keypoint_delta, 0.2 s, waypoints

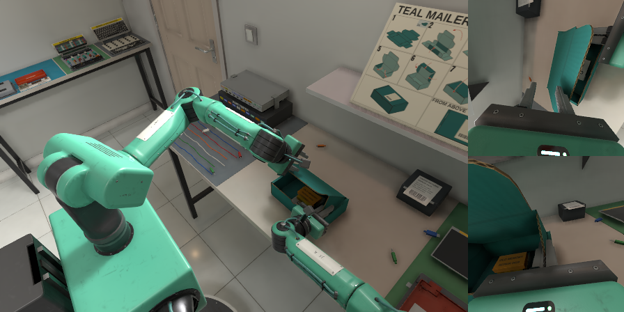R 233 805 562, 79 19 58, 59 1 -81, 2. L 145 670 651, 53 75 40, -60 66 -44, 40. Base. Camera 895, -7 69 72, 99 10 0

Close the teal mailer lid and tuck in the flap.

R501500501502502495497502502 L501521494485509489490517493 B500500500
